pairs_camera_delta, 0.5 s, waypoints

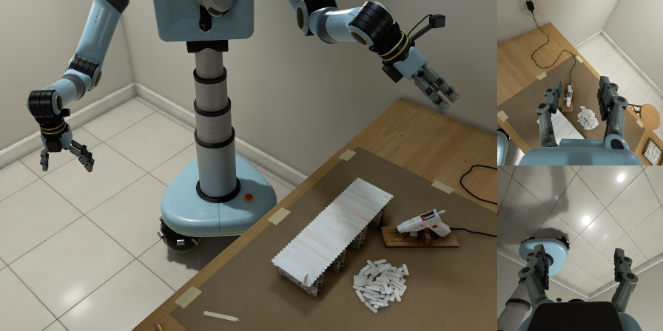R -516 8 1400, 1 72 69, -100 5 -4, 104. L 412 -150 1041, 75 57 35, 4 48 -88, 64. Camera 1764, -1 -75 -67

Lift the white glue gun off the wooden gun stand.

R: position x=+1 y=+112 z=+116 rotation rx=+4.3 ry=-0.1 rz=+0.0 | L: position x=+2 y=+96 z=+86 rotation rx=+0.5 ry=+0.0 rz=+0.0
